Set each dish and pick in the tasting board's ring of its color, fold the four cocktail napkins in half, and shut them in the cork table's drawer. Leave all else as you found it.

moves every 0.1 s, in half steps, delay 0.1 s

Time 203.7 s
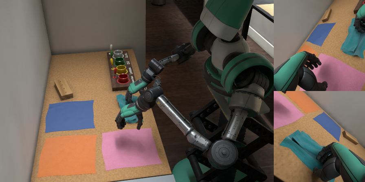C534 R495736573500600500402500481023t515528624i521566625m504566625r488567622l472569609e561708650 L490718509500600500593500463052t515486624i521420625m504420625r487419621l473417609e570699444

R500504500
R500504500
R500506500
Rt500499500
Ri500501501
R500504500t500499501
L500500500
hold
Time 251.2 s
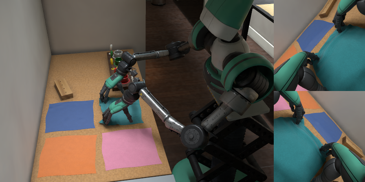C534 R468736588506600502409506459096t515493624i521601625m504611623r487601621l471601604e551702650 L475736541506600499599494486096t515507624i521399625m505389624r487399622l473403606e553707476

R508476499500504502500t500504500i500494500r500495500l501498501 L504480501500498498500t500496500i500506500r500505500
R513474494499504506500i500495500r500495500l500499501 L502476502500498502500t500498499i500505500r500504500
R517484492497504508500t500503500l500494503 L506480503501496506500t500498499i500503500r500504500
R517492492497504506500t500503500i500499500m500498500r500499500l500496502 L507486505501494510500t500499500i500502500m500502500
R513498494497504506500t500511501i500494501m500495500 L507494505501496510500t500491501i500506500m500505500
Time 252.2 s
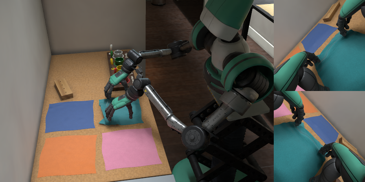C534 R472732586500600500407501462079t515502625i521593626m504600626r488595621l472596607e554702652 L477731543500600500599500489081t515500624i521406625m504401625r487405621l472405607e554708476

Rt500495499m500496499
Rm500496499
Rm500498500
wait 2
R500502500m500499500 L500502500
R500504500 L498506500
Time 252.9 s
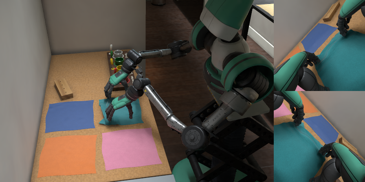C534 R472732586501600500407501462080t515500624i521594626m504595625r488595621l472596607e554702652 L477731543500600500599500489080t515500624i521406625m504405625r487405621l472405607e553708476

R498510498 L496512499
R497514496 L494516499
R497516496 L494516501
R498514498 L494514499
R500510498 L496510499
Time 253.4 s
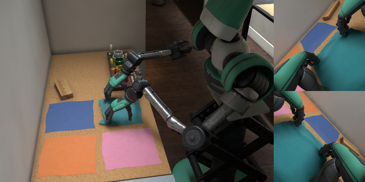C534 R471734585501600500407501462079t515500624i521594626m504594625r488595621l472596607e554703651 L476734543500600500599500489080t515500624i521406625m504405625r487405621l472405607e554708476

R500506498 L498506500
hold
hold
hold
R500502500 L500500500
R500504500 L500502500
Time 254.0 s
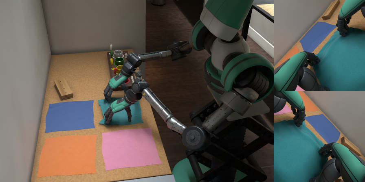C534 R471736585501600500407501462079t515500624i521594626m504594625r488595621l472596607e555703651 L475736543500600500599500489080t515500624i521406625m504405625r487405621l472405607e554709476

R500506500 L500506500
R500506500 L500508500
R502506500 L500508498
R502508500 L500506498
L500508498
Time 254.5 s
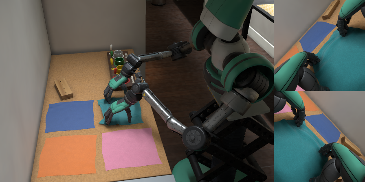C534 R471737585500600500407500462080t515500624i521594626m504595625r488595621l472596607e555704651 L475737543499600500599501489080t515500624i521406625m504405625r487405621l472405607e554709476

R500508500
hold
hold
Rm500500501
hold
Lm499500501
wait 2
Rt500506500i500496499m500494500r500494500l500495502 L500508500500498498500t500494500i500505500m500506500r500506500l500505502
R502508500500500498500t500512500i500490499m500488500r500489500l500490503 Lt500488500i500511500m500512500r500512500l500510502
Rt500513500i500489500r500488500l500489502 Lt500487500i500512500m500512500r500512500l500511502
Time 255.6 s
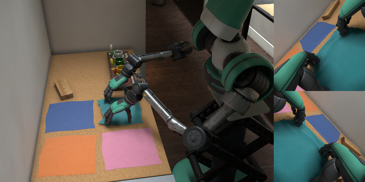C534 R471737585499600500407499462079t515500624i521593626m504594625r488594622l472595607e555704651 L475737543498600500599502490078t515500624i521407625m504406625r487406621l472405607e555709476

R502508498t500509500i500487500m500500501r500488500l500492501 L500508500500500500500t500487500i500512500m500500501r500512500l500508501
R500508498500500500500t501510500i500496500m500498500r500497500l500497500 Lt500496500i500501500m500501500r500502500l500501500
Rt501517500i500494500m500495500r500499500l500498500 L502508500t501488500i500504500m500504500r500501500l500501500
Rt502524498i500492499m501492499r500501500 Lt502480498i500507499m500508499r500501500l500502500
R496506499i500491499r500498500l500498500 Lt502478498i500510499r500501500
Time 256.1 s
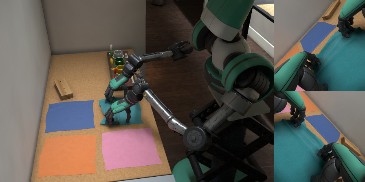C534 R472737585499600500407499462061t514508624i521580625m504588625r488581622l472583609e556704651 L476737543498600500599502490061t514490624i521418626m504411625r487419621l472416609e555709476

Rt503523497i500492499m500494500r500496500l500496500 L496508499t502479497i500509499m500508499r500503500l500503500
Rt502519497i500492499m500493500r500493500l500493500 Lt502482497i500509499m500508500r500506500l500506500
Rt501510498m500493500r500492500l500492500 L496506499t501489498m500508500r500508500l500508500
R500506500t500502500i500497500m500494500r500492500l500493500 Lt500499500i500504500r500508500l500508500
Rt500496502i500499501m500495501r500493500l500494500 Lt499516503i500493501m500502501r500499500l500498500
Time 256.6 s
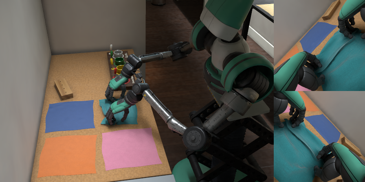C534 R471737585499600500407499462024t516533622i521567624m504578624r488574622l472576609e555704651 L475737543498600501599502490024t516466621i521431624m504422624r488425622l472423609e555709476

R504506503t499494502i500501501l500495500 Lt499518503i500488501m500500501r500495500l500494500
R500500500500500500500r500497500 L500500500500500500500i500487501
Rt500498500i500499500m500494499r500497500l500497500 Lt499510501i500493501
Rt500499500 Lt500508500i500500501
Ri500498500 Lt500508501i500503500
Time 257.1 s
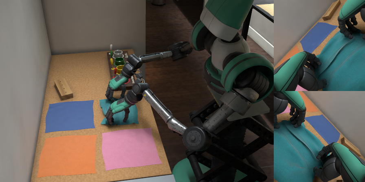C534 R471737584498600500407498462026t515529623i521567625m504574625r488567622l472569609e555704651 L475737543497600501599503490043t515480624i521419626m504423625r488423622l472420609e555709476

hold
Rt500498501l500499500 Li500504499
Rt500497501i500501500r500499500 Li500501500
hold
Rm500499501l501499500
Rt500501500i500498500m500498500 Lt500496500i500505500m500505500r500505500l500504500
Rt500507499i500494499m500497500 Li500506500
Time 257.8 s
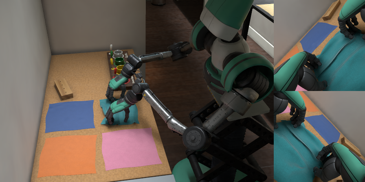C534 R471737584498600500407499462024t515529623i521566625m504571625r488564622l473566609e555704651 L475737543498600501599502490045t515484625i521423626m504424625r488423622l472421609e555709476

R500504500t501515496i500491498m500495499r500499500 Lt500495500i500506500m500505500r500505500l500504500
R500504500t501515496i500491498m500495499l500499500 L500504500t500495500i500506500m500505500r500505500l500504500
Rt501512496i500493498m500495499r500497500l500498500 Lt500495500i500506500m500505500r500505500l500504500
Rt501506498i500495499m500495499r500497500l500497500 Lt500494500i500506500m500505500r500505500l500504500
R500504500t501505499i499495499r500497500l500497500 Lt501493500i500506500m500505500r500505500l500505500
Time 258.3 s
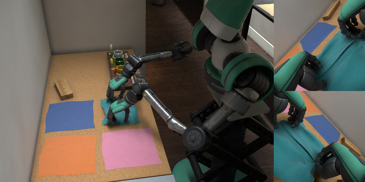C534 R471737584498600500407498462003t516543620i521558623m504565624r488562622l473564609e556704651 L475737543498600501599502490034t514481625i521433626m504432625r488432622l472428609e555709476

Rm500497500r500498500l500497500 Lt501492500i500506500m500505500r500505500l500505500
Rt501506498i499494499m500497500r500498500 Lt501491499i500506500m500505500r500505500l500506500
R500506502t501507498i500493498r500498500l500498500 Lt501490499i500507500m500506500r500505500l501506500
Ri500492498m500497500r500497500l500498500 Lt501489499i500507500m500506500r500505500l501506500
R500506502t501508497l500498500 Li500507499m500506499r500505500l500506500
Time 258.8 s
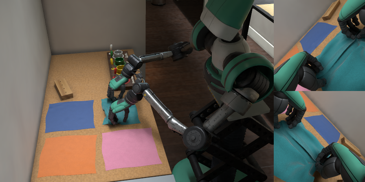C534 R471737584498600500407498462002t516543621i521558624m504562624r488559622l473561609e556704651 L475737543498600501599502490021t515476625i521440626m504439626r488439622l472435609e555709476

Ri500492498m500497500r500498500l500498500 Lt500493500i500509499m500506500r500505500l500506500
Rt501509497i500491498m500497499r500498500l500498500 Lt500494500i500509499m500505500r500505500l500506500
R500504500 Lt499493500i500503499m500505500r500505500l500506500
Rt501510496i499491497m500497499l500498500 Lt500492499i500500499m500502499r500505500l500506500
Rt501511496i499490497m500497499r500498500 Lt499491499i500497500r500505500l500506500
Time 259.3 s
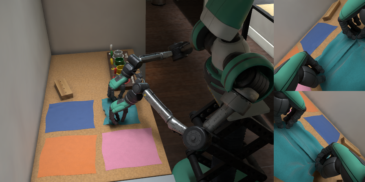C534 R471737584498600500407498462001t516542622i521557625m504559624r488556622l472558609e556704651 L475737543497600501599503490006t516469626i521450625m504444627r487446622l472445610e555709476

Lt500489497i500505498m500505498r500506500l500506500
Rl500499500 Lt501482494i499509497m501507497
Rt501512495m500497499r500499500l500499500 Lt502475490i499511495m501510496
Ri499490496 L500504500t501477491m501510496
R502504502t501513495l500499500
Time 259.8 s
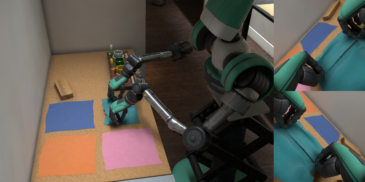C534 R471737584498600500407498462000t516542622i521556625m504558624r488554622l472556609e555704651 L475737543497600501599503490000t515461624i522454624m504447625r487453622l472451610e555709476

Lt502482493
L500504498
Ri500489496r500499500 Li496508496
hold
hold
R500506500m500497499 Li497509496
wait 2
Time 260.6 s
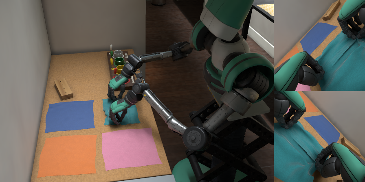C534 R471737584498600500407498462000t516543622i521557625m504558624r488553622l472555609e556704651 L475737543497600501599503490000t513459623i521453624m504447625r487453622l472451610e555709476

hold
Li500511495
R500504502
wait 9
Lt504486494i501509496m501504498r500498500l500497500
R502500500 L500500500t503503499i501494501m500490501r499489501l497487503
R500494500500500498500 L500496500t502525502i502470503m500478501r499472502l498470502
R500488502l500499500 L500488500t502532502i501461501m500474501r499465500l500466500
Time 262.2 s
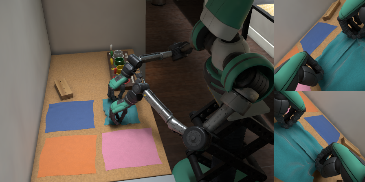C534 R471737584498600500407498462000t516543622i521557625m504558624r488553622l472555609e555704651 L475737543497600501599503490000t513460623i520452625m504446625r487450622l471448610e555709476

R500484502500500498500 L500484500t501529501i501466500m500475500r501475499l502477498
R500482500 L500482500500500498500i500480497l502489498
R500480498 L500482500i500494499r501493499l502494498
R500480498500500498500i499488496 L500484500i500499500
R500482500 L502484498i500502501
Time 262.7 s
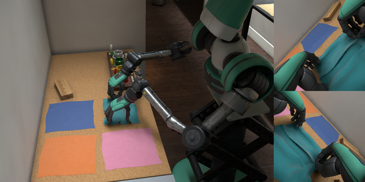C534 R471733584499600500407499462000t516543622i521557625m504556623r488553622l472554609e554703651 L475734543499600501599502490064t515492624i521411625m504414626r487416622l471413610e554708477

R500482500t501512495m500498500 L502486498498500500500i500502500l500496499
R500484500r500499500 L504488497
R500488500 L504492497
R500492500t502512495i500487495l500499500 L504494497l500499500
R500494500
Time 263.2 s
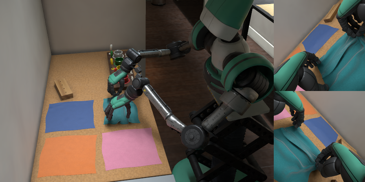C534 R471729584500600500407500462000t515544622i520557626m504555623r488552622l472554609e553702651 L476731542499600500599501490064t515493624i521414625m504414626r487413622l473410609e553708476

Rt502512495 L502498498l500501500
hold
Rm500499500
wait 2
Rr500499500
Rt502512495
hold
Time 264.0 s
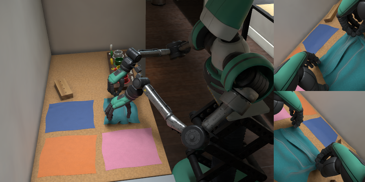C534 R471729585500600500407500462000t515545621i521557626m504554623r488551622l472553609e552702651 L476730542499600500599501490064t515493624i521414625m504414626r487413622l473411609e553708476

hold
R500502500 L502502500
R500506500 L502506502
R502514500t503510496 L504512503
R502520500l500499500 L504516503
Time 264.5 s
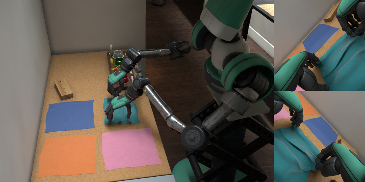C534 R471729585500600500407500462000t514548620i521554625m504555624r488551622l472553609e553702651 L476731542499600500599501490064t515493624i521414625m504414626r487413622l473411609e553708476

R502524500 L506518503
R500524500m501498499 L504518503
R500518500t501494504i500497500m500498501r500496500l501496500 L504514503
hold
Rt501496503i500496500m500497501
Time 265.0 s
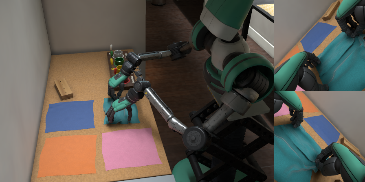C534 R471735585500600500407500462000t514546622i521554625m504554624r488549622l472551610e554703651 L477735543499600500599501490065t515493624i521414625m504414626r487413622l473411609e555709476

Rt501501501i500495499m500496500
R500500500i499495499m500496500
Rt501504500i499495498m500496500
Ri499497499m500499500
Rt502510497i499494498m501498499
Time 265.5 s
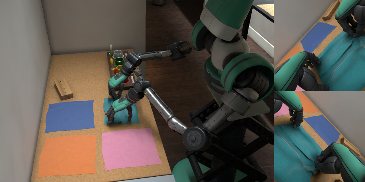C534 R471734585500600500407500462000t513542625i521551626m504550626r488547622l473549609e554703651 L477735543499600500599501490065t515494624i521414625m504414626r487413622l473411609e555709476

Rt503517492i499490496m501496497
R500502500t504521491i499487495m501494497 L500502500t500499500
R500504500
R500504500 L500504500
Rt503518492i497488495 Lt500498501
R500502500m500494497
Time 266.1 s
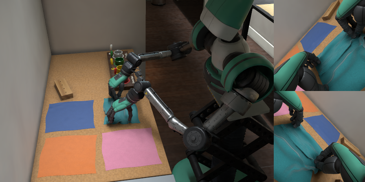C534 R471735585500600500407500462000t514546624i523551626m505551626r488547622l473549609e554703651 L477735543499600500599501490065t515494624i521414625m504414626r487413622l473411609e555710476

R500504500 L500502500t500499500
L500502500
L500502500t500501499
Lt500501500
hold
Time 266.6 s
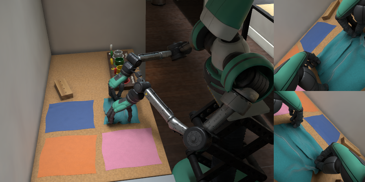C534 R471736585500600500407500462000t513546624i521551626m504551625r488547622l473549609e554704651 L477736543499600500599501490064t515493624i521414625m504414626r487413622l473411609e555710476

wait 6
Rt504517492i499488495m500495497r500501500l499501500 L500500500t500503500i500497500m500497500r500497500l500497499
R500502500t502501500i500503501m500509502r498512503l495512503 L500502500t500508500i500491500m500491500r500492500l500493497
Rt501468504i502530503m499534503r498533505l494533502 L500504500t500514500i500488501m500486500r500488500l500489496
R500504500t499449502i499549500m498545502r499550501l499547496 Lt500516498i500484499m500483499r500487500l499487494
R500504500t501449499i499549496m501542498r501544497l503539492 L500504500t500512498
Rt501462495i497539493m501525497r502527495 L500504500r500493500
